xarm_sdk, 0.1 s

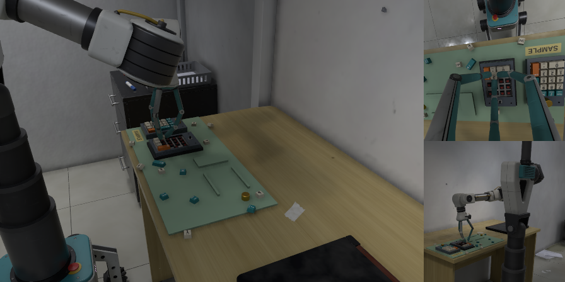R 423 -39 60, -15 -12 -98, 59 79 -18, 13, tips 0 -14 199, 11 7 199, -9 6 199. Base. Camera 222 -960 528, 32 82 -47, 93 -37 -2
arm.set_servo_cartesian([423.2, -38.9, 60.5, -169.5, -2.7, 142.9])
arm.set_gripper_position(62)
arm.move_thumb(0.0, -14.1, 198.9)
arm.move_index(11.4, 6.8, 199.3)
arm.move_middle(-9.3, 5.6, 199.4)
base.move(0.0, 0.0, 0.0)

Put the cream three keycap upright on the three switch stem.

arm.set_servo_cartesian([431.4, -42.8, 53.2, -168.5, -4.2, 149.3])
arm.set_gripper_position(0)
arm.move_thumb(0.0, -9.8, 197.5)
arm.move_index(6.2, 1.6, 197.2)
arm.move_middle(-5.2, 3.2, 197.8)
base.move(0.2, 0.0, 0.0)
